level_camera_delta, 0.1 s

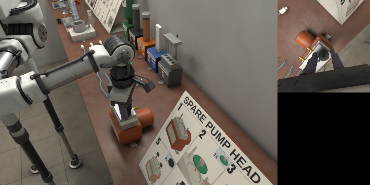R -66 517 503, 0 100 1, -24 1 -97, 38. Base. Camera 662, -4 66 75, 100 5 0

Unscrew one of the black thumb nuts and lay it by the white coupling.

R500500500500551501500 B500500500
